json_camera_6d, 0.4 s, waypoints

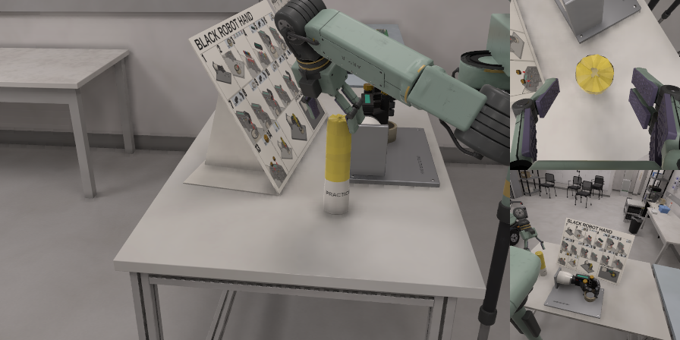R 159 -107 1131, 33 61 72, 77 25 -58, 85. Base. Camera 609, -2 -90 -43
{"arm": {"position": [0.159, -0.107, 1.131], "rotation": [0.537, -0.747, 0.391, 0.775, 0.254, -0.579], "gripper": 0.085}, "base": [0.000, 0.000, 0.000]}

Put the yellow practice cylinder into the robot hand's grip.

{"arm": {"position": [0.175, -0.076, 1.168], "rotation": [0.538, -0.746, 0.393, 0.776, 0.256, -0.576], "gripper": 0.085}, "base": [0.000, 0.000, 0.000]}
